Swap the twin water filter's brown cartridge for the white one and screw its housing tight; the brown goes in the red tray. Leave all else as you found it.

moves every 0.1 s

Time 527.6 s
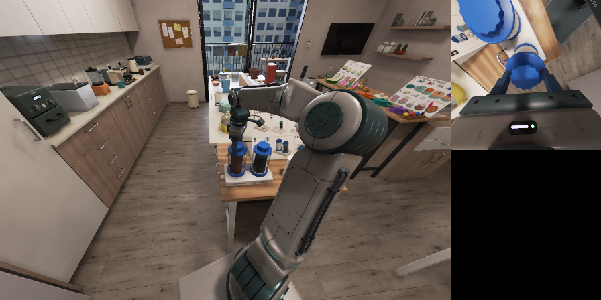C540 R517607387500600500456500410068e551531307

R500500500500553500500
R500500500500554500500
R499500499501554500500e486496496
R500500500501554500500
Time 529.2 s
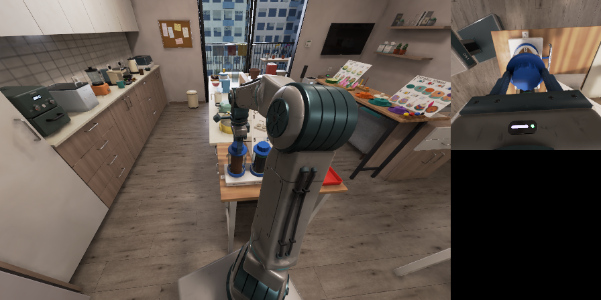C540 R517607387500600500486500599068e534526303

R500500500500500500460
R500500500500500500460
R500500499500500500490
R500500499500487500490
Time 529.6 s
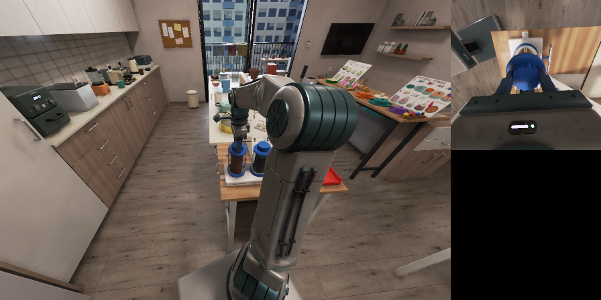C540 R517607387500600500486500599053e534526303

R500500499500466500490e507501501
R500500499500448500490
R500500500499441500460
R500500500499439500490
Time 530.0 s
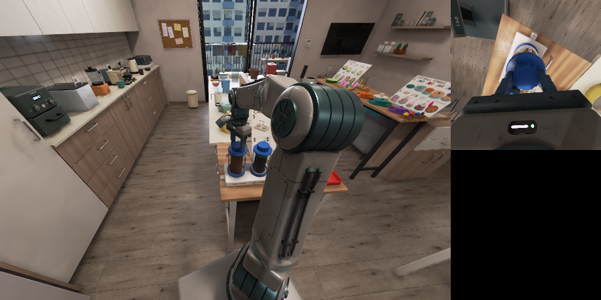C540 R517607387500600500434500575054e537527303

R499500500499439500490
R499500500499439500490e512502503
R500500501500440500490
R499500501499439499490
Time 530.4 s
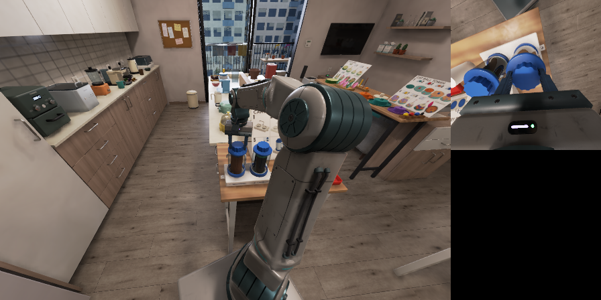C540 R517607387500600501400500504055e540527304

R499499500499438499490e516505505
R499499499499439499490
R499499500499440499460
R499499500499440499460e521508508
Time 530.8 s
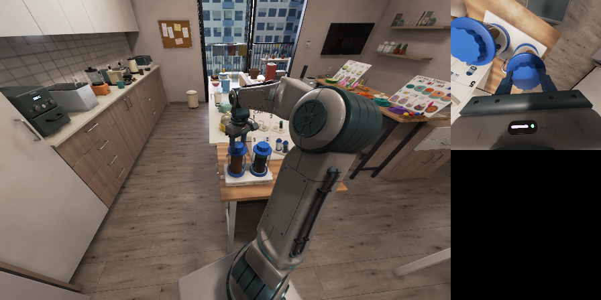C540 R518607387499600500429500429054e546529305

R498499500500439499490
R498499500500438499490e526512510
R498499500500439499490
R498499500500439499490
